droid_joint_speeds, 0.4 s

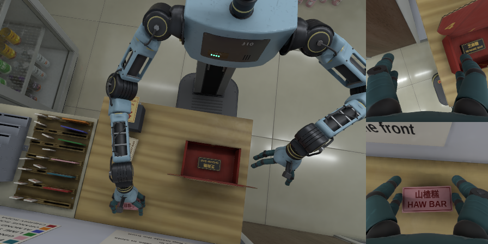R joints 39 33 -33 69 35 -54 104, 681 -312 893, 63 2 -78, 4 -100 0, 89, tips 19 -53 131, 19 52 131, -19 55 131, -19 -56 131. L joints 44 64 -45 127 63 -79 124, 472 208 1021, 41 -18 -89, -35 -94 3, 112, tips 19 66 131, 19 -66 131, -19 -66 131, -19 66 132. Torso joints 756. Base. Camera 531 -107 1919, -21 -3 -98, -12 99 0

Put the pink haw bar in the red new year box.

[-0.55, 0.42, 0.17, 1.15, -0.14, -0.39, 0.58, 0.19, 0.000, 0.000, 0.000, 0.000, 0.000, 0.000, 0.000, -0.007, -0.002, 0.000, 0.008, -0.002, 0.00, 0.00, 0.00, 0.00, 0.00, 0.00, 0.00, 0.00, 0.000, 0.000, 0.000, 0.000, 0.000, 0.000, 0.000, 0.000, 0.000, 0.000, 0.000, 0.000, 0.002, 0.000, 0.000, 0.000]
